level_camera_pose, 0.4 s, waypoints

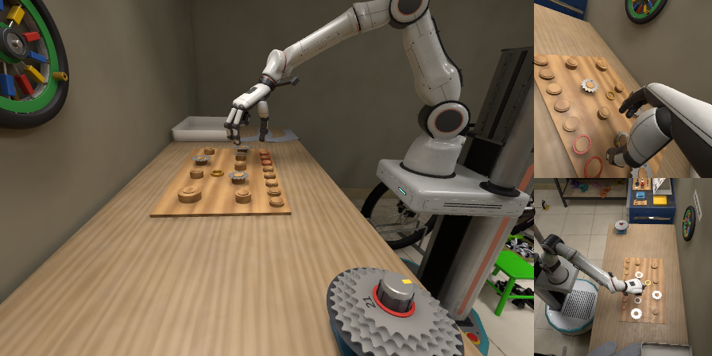R -57 213 873, -1 100 -2, -83 -2 -56, 86, tips 22 13 177, 34 120 178, 8 120 178, -14 57 94, -30 55 85. Base. Camera 319, 1 39 92, 100 -3 0
R486553468499600498417498444086t500500500i500500500m500500500r500500500l500500500 B500500500

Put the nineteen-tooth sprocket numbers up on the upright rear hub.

R476561501499600499418498443086l500500499
